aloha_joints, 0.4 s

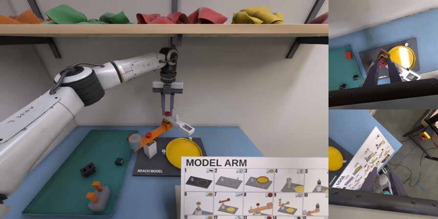R joints 142 64 -108 115 -57 108 -87, 335 -299 323, 0 0 -100, -65 -76 1, 40. L joints 102 18 -91 53 -82 99 -132, 596 161 218, 0 0 -100, 20 -98 0, 25. Torso joints 339. Base. Camera 155 29 530, 80 27 -54, 32 -95 0
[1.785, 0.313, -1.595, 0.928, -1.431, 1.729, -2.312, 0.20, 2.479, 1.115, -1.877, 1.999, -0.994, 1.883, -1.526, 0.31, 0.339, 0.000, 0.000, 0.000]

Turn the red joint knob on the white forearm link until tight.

[1.776, 0.311, -1.572, 0.925, -1.451, 1.740, -2.895, 0.33, 2.479, 1.115, -1.877, 1.999, -0.995, 1.882, -1.526, 0.32, 0.339, 0.000, 0.000, 0.000]
